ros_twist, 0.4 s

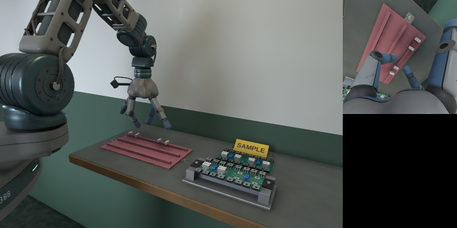R 407 397 84, -1 0 -100, 72 70 0, 28, tips 0 -22 157, 123 0 139, 0 25 157, -123 0 139. Base. Camera 455 -417 341, 6 96 -27, 100 -6 3

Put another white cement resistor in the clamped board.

twist: {linear: {x: -0.103, y: 0.117, z: -0.035}, angular: {x: -0.01, y: -0.03, z: 0.42}}
gripper: {position: 0.024}
thumb: {thumb_x: 0.000, thumb_y: 0.006, thumb_z: -0.001}
index: {index_x: -0.005, index_y: 0.000, index_z: 0.007}
middle: {middle_x: 0.000, middle_y: -0.004, middle_z: -0.001}
ring: {ring_x: 0.004, ring_y: 0.000, ring_z: 0.001}
cmd_vel: {linear: {x: 0.000, y: 0.000}, angular: {z: 0.000}}
